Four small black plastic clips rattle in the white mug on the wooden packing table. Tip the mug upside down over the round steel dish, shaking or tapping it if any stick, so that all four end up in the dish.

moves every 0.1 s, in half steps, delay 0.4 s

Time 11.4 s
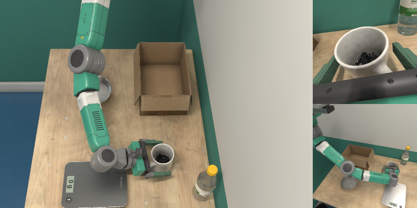C556 R525777379589539522524500403110e452728446

R500500500500500500490
R500500500500500500490
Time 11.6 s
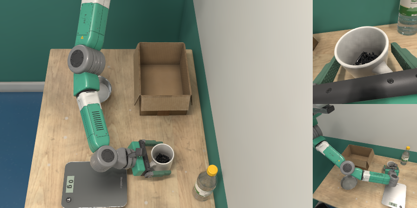C556 R524777379589539522524500403093e452728446

R500494500500500500490
R500484500
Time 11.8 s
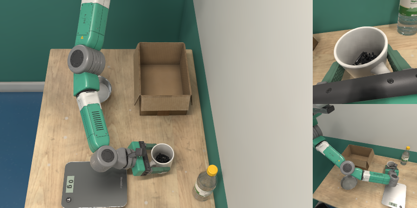C556 R524777378589539522524500403077e452728446

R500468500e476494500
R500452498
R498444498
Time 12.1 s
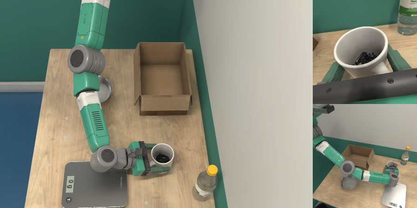C556 R524777378589539522524500403077e452728446

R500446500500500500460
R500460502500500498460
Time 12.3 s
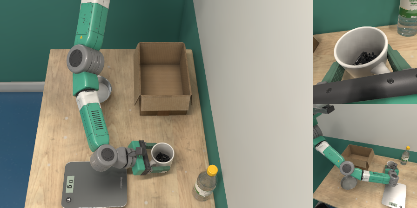C556 R524775379589539522524500403077e451728446

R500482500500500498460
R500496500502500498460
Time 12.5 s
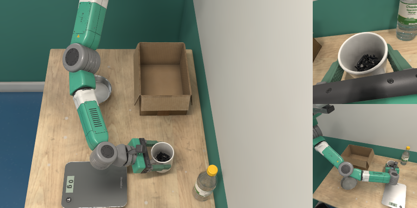C556 R525770378589539522524500403079e447727446

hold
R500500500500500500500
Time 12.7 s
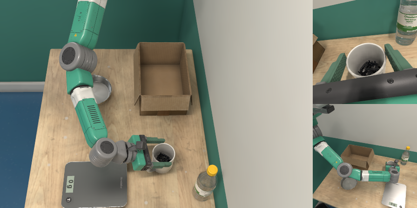C556 R524765378589540522524500403080e445727446

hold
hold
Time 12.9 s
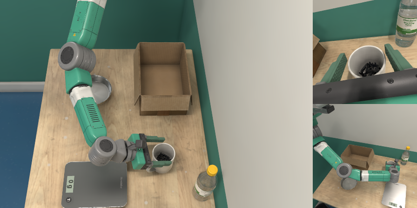C556 R524764378590539522524500403080e444727446

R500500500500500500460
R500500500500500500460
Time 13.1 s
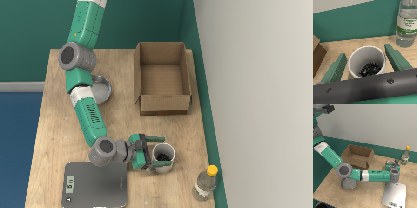C556 R524764378590538522524501403080e444726446

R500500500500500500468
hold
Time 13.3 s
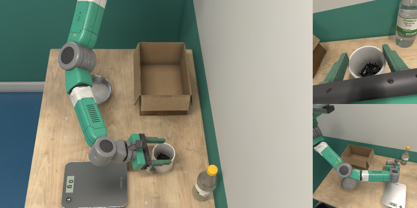C556 R524764378590539522524500403060e444726446

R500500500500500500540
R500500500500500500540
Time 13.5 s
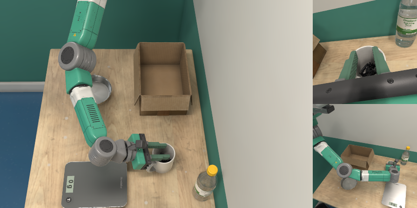C556 R524764378590539522524500403021e444726446

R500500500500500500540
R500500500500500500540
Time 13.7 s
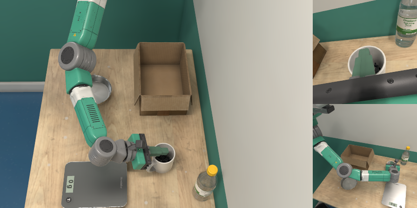C556 R524764378590539522524500403000e444726446

R500500500500500500540
R500500500500500500540
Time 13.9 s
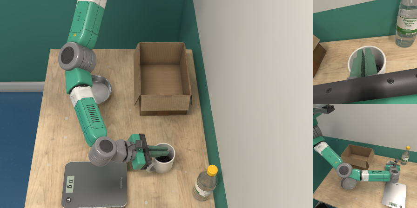C556 R524764378590539522524500403015e444726446

R500500500500500500526
hold
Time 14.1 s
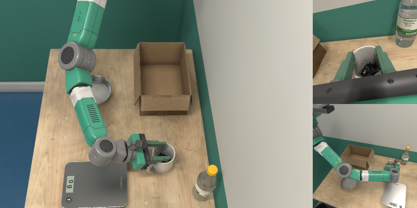C556 R524764378590539522524500403054e444726446

hold
R500508500
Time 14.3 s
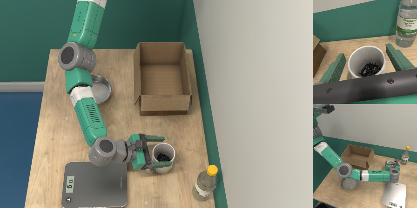C556 R524764378590539522524500403084e444726446

R502520502
R504534503
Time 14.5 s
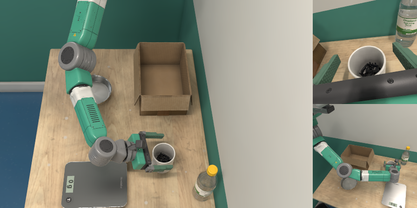C556 R524764378590539522524500403110e444726446

R506544503
R504546503
R503544505
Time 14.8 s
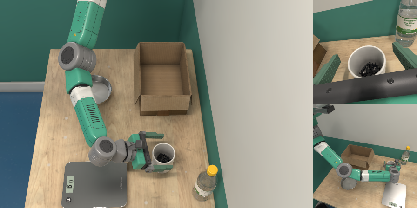C556 R524764378590539522524500403110e444727446

R502534502
R504522501
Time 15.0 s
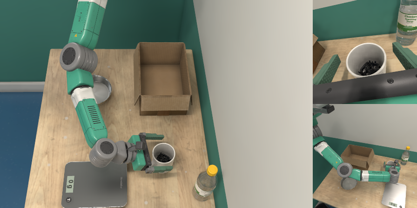C556 R525767379590539522524500403110e446727446

R502512498
hold
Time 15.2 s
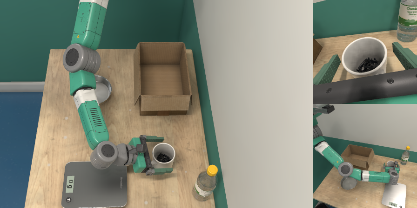C556 R525772379590538522524500403110e448728446

hold
hold
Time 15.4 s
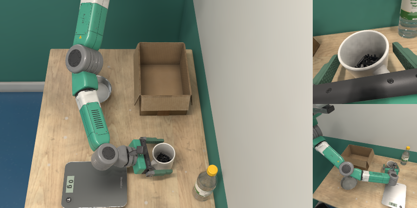C556 R525776380590538522524500403110e450729446

R500500500500500500460
R500500500500500500460
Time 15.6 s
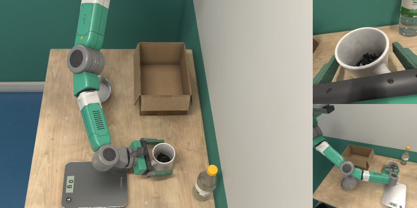C556 R526777379590538522524500403110e451729446

R500500500500500500460
R500500500500500500460
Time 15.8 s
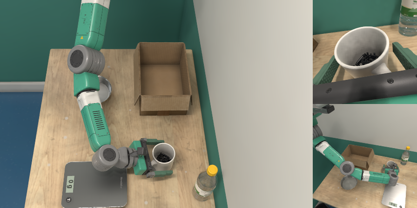C556 R526777379590539522524500403110e451729446

R500500502500500500490
R500500502500500500490
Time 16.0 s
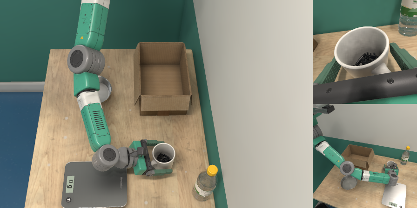C556 R526777379590539522524500403089e451729446

R500496500500500500490
R500486500
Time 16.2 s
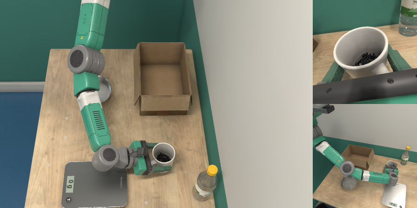C556 R526777379590539522524500403077e451729446

R500470500
R498454498e472490499
